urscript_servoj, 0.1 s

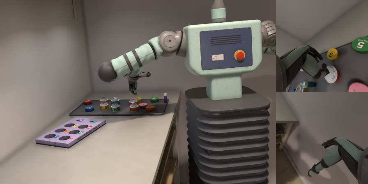R joints 53 51 -48 143 88 -135 132, 378 -136 164, 0 0 -100, 100 0 0, 81, tips 13 -10 103, 18 89 104, 3 90 105. L joints -16 70 1 131 54 -74 77, 355 404 62, 0 0 -100, -97 -26 1, 7, tips 15 -25 90, 15 -54 92, 5 -36 62. Torso joints 255. Base. Camera -1452 464 544, 97 -5 -25, -7 -99 -8
servoj([0.9211, 0.8965, -0.8428, 2.5004, 1.5309, -2.3539, 2.3011]) # right
rq_move(0) # right
set_thumb([0.013, -0.010, 0.103]) # right
set_index([0.018, 0.089, 0.104]) # right
set_middle([0.003, 0.090, 0.105]) # right
servoj([-0.2768, 1.2205, 0.0257, 2.2833, 0.9420, -1.2967, 1.3401]) # left
rq_move(232) # left
set_thumb([0.015, -0.025, 0.090]) # left
set_index([0.015, -0.054, 0.092]) # left
set_middle([0.005, -0.036, 0.062]) # left
set_torso([0.255])
set_base([0.000, 0.000, 0.0000])

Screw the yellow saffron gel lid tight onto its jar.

servoj([0.9183, 0.8960, -0.8421, 2.4999, 1.5278, -2.3522, 2.2982]) # right
servoj([-0.0221, 1.0743, -0.1317, 2.2779, 0.9774, -1.8266, 1.8589]) # left
rq_move(231) # left
set_index([0.014, -0.054, 0.092]) # left
set_base([0.000, 0.000, 0.0001])
